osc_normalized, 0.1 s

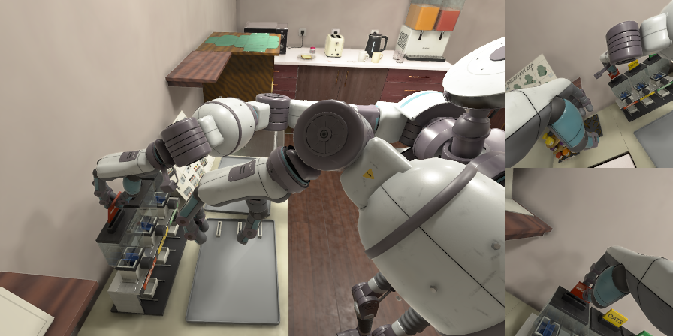R 958 -34 398, 36 -13 -92, 91 -19 38, 0, tips 21 48 153, 32 67 155, 7 66 154. L 716 187 491, 16 -3 -99, -97 20 -16, 50, tips 21 -23 153, 34 -93 154, 9 -93 154. Base. Camera 727 517 867, -15 -79 -59, -98 18 1

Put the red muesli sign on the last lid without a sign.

[0.001, 0.000, -0.007, -0.004, -0.005, 0.007, 1.00, 0.000, 0.000, 0.000, 0.000, 0.000, 0.000, 0.000, 0.000, 0.000, 0.000, 0.000, 0.000, 0.000, 0.000, 0.000, 0.17, 0.000, 0.000, 0.000, 0.000, 0.000, 0.000, 0.000, 0.000, 0.000, 0.000, 0.000, 0.000]
